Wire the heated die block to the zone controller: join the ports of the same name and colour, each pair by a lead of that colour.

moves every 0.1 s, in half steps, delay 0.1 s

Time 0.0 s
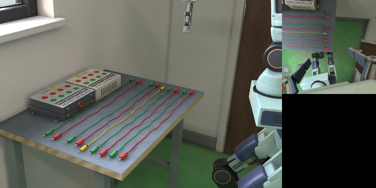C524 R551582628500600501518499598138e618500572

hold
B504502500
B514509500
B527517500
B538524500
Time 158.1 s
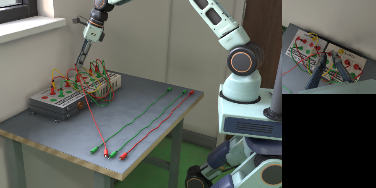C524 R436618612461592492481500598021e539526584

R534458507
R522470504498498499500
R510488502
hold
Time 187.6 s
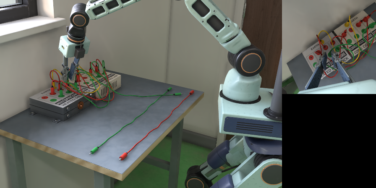C524 R429621579474592531576499565018e528527547

R512478485
R520460476
R523452473
R521458474
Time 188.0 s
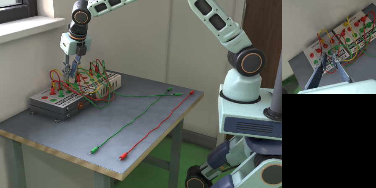C524 R431616576474592531576499565018e531524545

R514474482
R505488491
hold
hold
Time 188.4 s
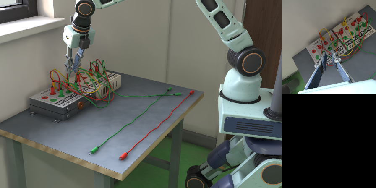C524 R435609572474592531576499565018e536520544

hold
R511498504498498495500
R526498510495494490500
R545498517494490483500
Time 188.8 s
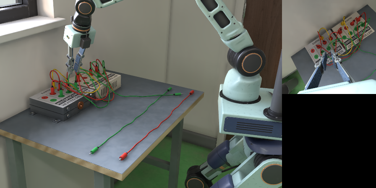C524 R436609572476593530575498566018e536520544

R564498523493486474500
R572496526491484469500
R575496527489484468500
R576496530489484468500
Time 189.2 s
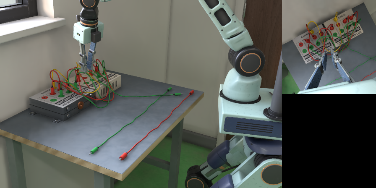C524 R450609578492597523566488574018e539517550

R576498530490484466500
R575498527490482466500
R577498528488482465500
R576498530490484466500
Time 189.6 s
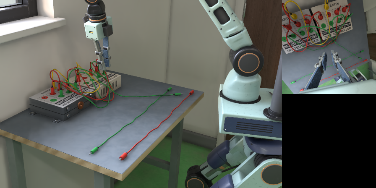C524 R467608584514598515552480583018e540517555

R574500531490484466500
R575502529490482466500
R576504530490482466500
R575508527489484468500
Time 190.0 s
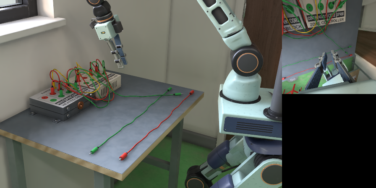C524 R484608590536593511534476591018e539518560

R573514526489484468511
R569520527491484467500
R567528526491482467500
R567536526490482466500
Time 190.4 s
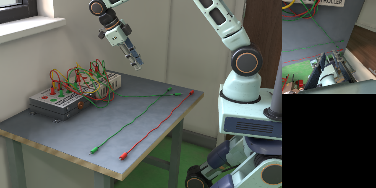C524 R499612596556582510517477596029e537520564

R563540525489484468500
R559546521491484469500
R557552520491482467500
R554558521491482467500
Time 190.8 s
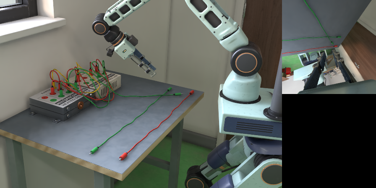C524 R513621601573567512499482598029e531526567

R552560520489482468500
R551558518490482470500
R551558518490484470500
R541550516493486474500
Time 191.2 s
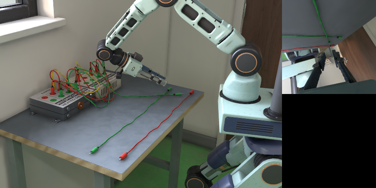C524 R525635606586548519483492598029e523537570

R534542513493488478500
R525528508494492487500
R518518505498496495500
R509510504499498497500
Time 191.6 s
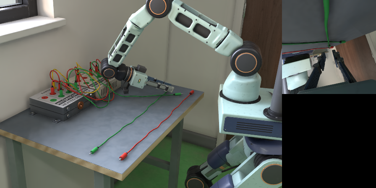C524 R531643608590536523475500597029e517547571

hold
hold
R500500500
hold
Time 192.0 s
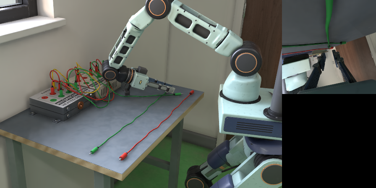C524 R532644609590536524474501597029e516548572

hold
R506500502500500500487
R512502507
R522504511502498501500
R527510513
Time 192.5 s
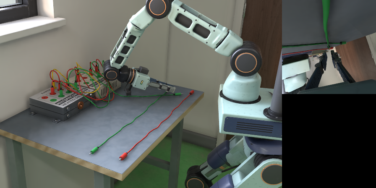C524 R534644610590536524474500597016e516548572

R525514512
R522518511
R512514507500498500500
R506510502
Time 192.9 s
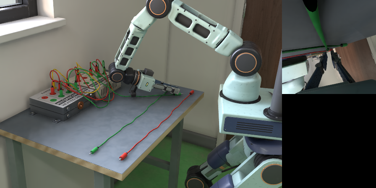C524 R539647612590536525473500596016e517548573

R502504501
hold
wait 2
R500502500
R500506500
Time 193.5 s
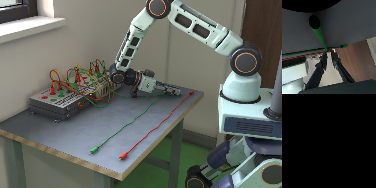C524 R540648612590536526473500596016e517548574

R500510500
R500512500
R501512498
R501512498
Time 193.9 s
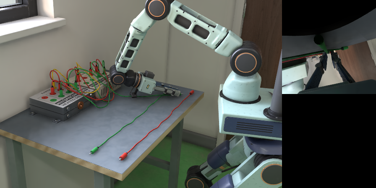C524 R540650612590536525473500596016e516550574

R500500500
hold
hold
hold
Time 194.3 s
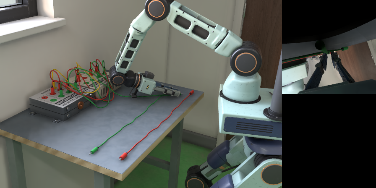C524 R540650612590535526473500596016e516550574

hold
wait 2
R501502498500500500483
hold
hold
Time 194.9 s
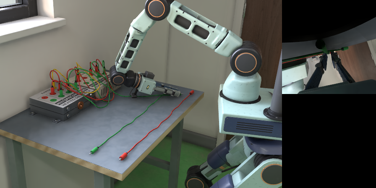C524 R540650612590536526473500596013e516550574

R500502500
hold
hold
hold
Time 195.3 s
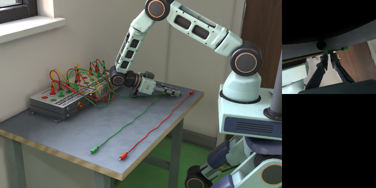C524 R540650612590535526473500596010e516550574

hold
R494486498499500504500
R488466498499500508500
R477440498496502516500
R465420495493502523500
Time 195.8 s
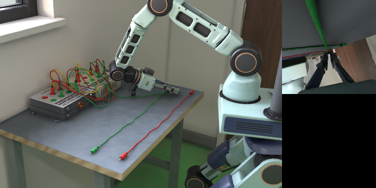C524 R537643612587542525473499596010e520542573

R453408495494502528500
R444408495495502530500
R432414497492502531500
R426420497492502531500
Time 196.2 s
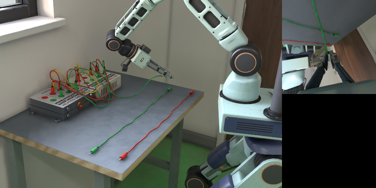C524 R527625611577560522474498597010e531527570

R422426498492502531500
R419432499492502531500
R415438499493502534500
R413448498493500534500
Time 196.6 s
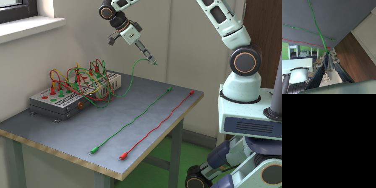C524 R507608610558580516476498597010e542518569

R406458498493500534500
R405470497493502534500
R406484498493502534500
R403490497493502536500
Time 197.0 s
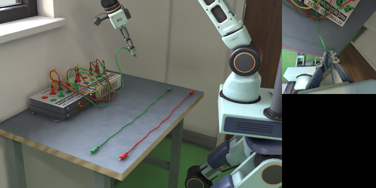C524 R489600610539591512477497597010e542518570

R403494497493500536500
R405498497493500534500
R405500497491502533500
R405502497491502535500
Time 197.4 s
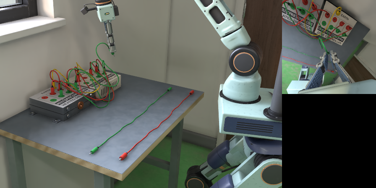C524 R468599609514599506479497598010e539521573

R406510498493502536500
R409522497493502536500
R423546498493502536500
R444568502493502536500
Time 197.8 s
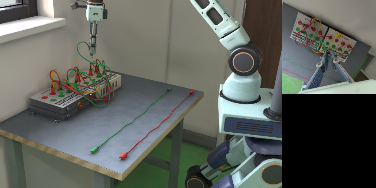C524 R448602608489599499480498598010e537524576

R472584500493502534500
R494590500495502528500
R510578495497502518500
R518560492496502509500
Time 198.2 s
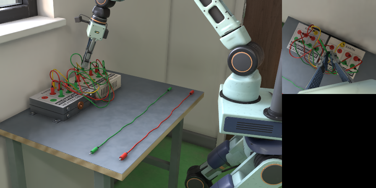C524 R442619608467594495481498598010e541523580

R518536492499500504500
R515518495
R508508495
R506504496
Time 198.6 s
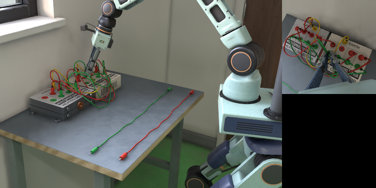C524 R446626607464593495482499598010e543521582

R503502497
R501502498
R500504500
hold
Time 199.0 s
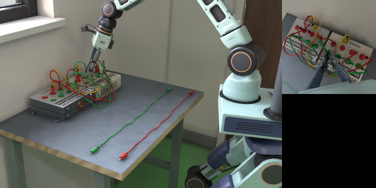C524 R446626606465593495481499598010e543521582

R500502500
hold
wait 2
R503502497500500504500
R506504496
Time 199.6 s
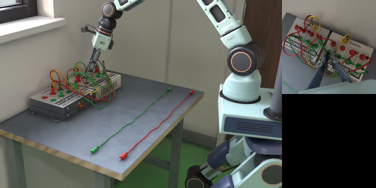C524 R446627606465593495481499598010e543521582

R506504496500502504500
R500506500
R490504509500500500500
R481502516
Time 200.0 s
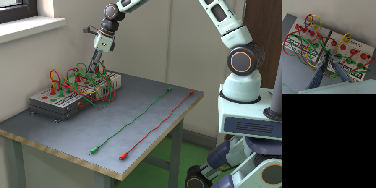C524 R447628605462592495482498598010e545520582

R476502517
R477500515
R484498509
R497498503
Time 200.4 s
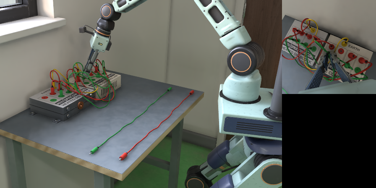C524 R442628609462593495482498598010e541524584

R514498491
R526496482
R524498483
R512500492
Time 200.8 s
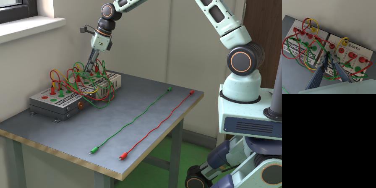C524 R444628607462592495482498598010e543522583

R503506497
R500510500
R500516500
R500520500
